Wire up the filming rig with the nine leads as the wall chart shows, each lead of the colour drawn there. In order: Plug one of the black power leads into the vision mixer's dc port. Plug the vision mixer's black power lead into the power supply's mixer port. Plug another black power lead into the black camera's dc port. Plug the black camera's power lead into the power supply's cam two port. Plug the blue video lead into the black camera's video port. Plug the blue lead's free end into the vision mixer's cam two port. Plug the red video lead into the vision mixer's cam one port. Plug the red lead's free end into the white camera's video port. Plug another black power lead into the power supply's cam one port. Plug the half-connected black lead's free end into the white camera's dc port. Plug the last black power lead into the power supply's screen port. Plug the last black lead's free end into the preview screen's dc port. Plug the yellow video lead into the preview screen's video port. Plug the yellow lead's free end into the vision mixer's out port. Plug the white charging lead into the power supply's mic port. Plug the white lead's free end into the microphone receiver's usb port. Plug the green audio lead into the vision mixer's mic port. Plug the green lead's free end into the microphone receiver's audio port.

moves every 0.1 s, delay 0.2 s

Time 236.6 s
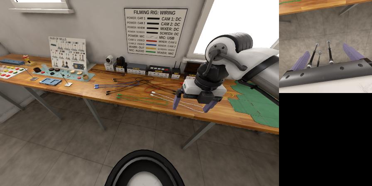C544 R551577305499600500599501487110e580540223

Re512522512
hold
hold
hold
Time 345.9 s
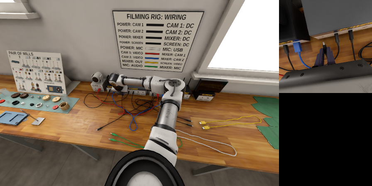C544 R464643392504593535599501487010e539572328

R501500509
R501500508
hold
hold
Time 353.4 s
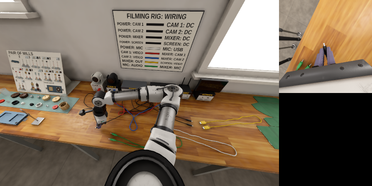C544 R432642320471594482444499583011e539581328

R484482526500522500500
R483493531500525500500e490489504
R482498533500527501500
R482499533501527501500
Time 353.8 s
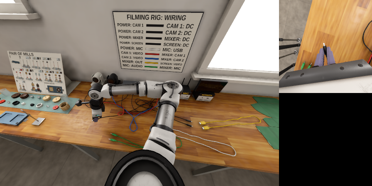C544 R427634328468594488465500594011e536576329

R482498533501527501500
R482500533501527500500
R483500533501527500500e480492506
R483500532501527500500e478492506
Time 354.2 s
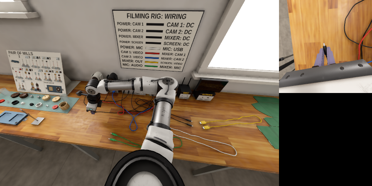C544 R421632341466594500501500600011e531571331

R483499532501527501500e479491505
R483499531501527501500
R484499530501527500500
R484499529501527500500
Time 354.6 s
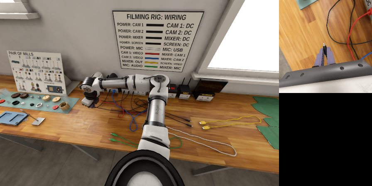C544 R414633354468594513538500593011e522569334

R483499529501527501500
R483498529501527501500e469497503
R484498528501527500500e467496502
R484498528501527500500e465497501
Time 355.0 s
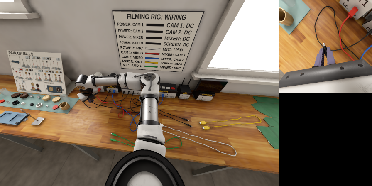C544 R407633366475594523569500572011e512568336

R484499526500527501500e464498500
R484499526500527501500
R484499526501526501500
R484499526501526500500
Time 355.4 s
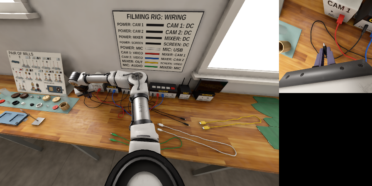C544 R401633377486594530591500542011e498567336

R484500526501527500500
R484502526501526501500
R488510526501521501500e459511490
R492518527500515501500e464513489
